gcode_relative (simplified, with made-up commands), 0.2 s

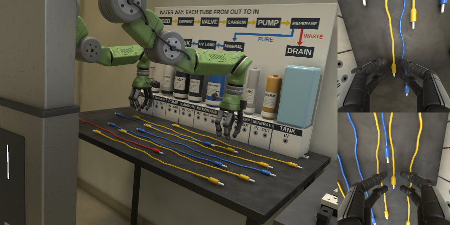R 430 -371 65, 1 3 -100, 98 -20 0, 28, tips 18 -22 147, 18 22 146, -18 22 147, -18 -22 147. L 535 102 65, -1 -3 -100, -96 29 0, 27, tips 18 22 147, 18 -22 147, -18 -22 147, -18 22 147. Base. Camera -588 -709 351, 84 49 -21, 52 -85 9

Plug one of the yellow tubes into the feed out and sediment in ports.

T1 G91 G1 X-0.6 Y-0.3 Z-15.8 A0.0 B0.1 C-0.5 S28.0
T2 G91 G1 X1.0 Y1.1 Z-16.8 A0.3 B-0.3 C1.5 S27.3
